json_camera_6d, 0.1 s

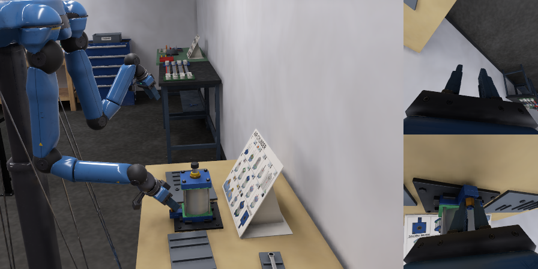R -107 272 1656, 54 59 60, -59 -24 77, 18. L -237 -191 2166, 40 68 61, -69 -21 69, 37. Base. Camera 843, -3 -95 -32
{"right": {"position": [-0.107, 0.272, 1.656], "rotation": [-0.594, 0.774, -0.218, -0.594, -0.239, 0.768], "gripper": 0.018}, "left": {"position": [-0.237, -0.191, 2.166], "rotation": [-0.603, 0.699, -0.383, -0.689, -0.215, 0.692], "gripper": 0.037}, "base": [0.000, 0.000, 0.000]}

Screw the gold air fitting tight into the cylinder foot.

{"right": {"position": [-0.107, 0.273, 1.657], "rotation": [-0.697, 0.716, -0.044, -0.358, -0.295, 0.886], "gripper": 0.014}, "left": {"position": [-0.236, -0.191, 2.166], "rotation": [-0.604, 0.698, -0.384, -0.689, -0.216, 0.692], "gripper": 0.037}, "base": [0.000, 0.000, 0.000]}
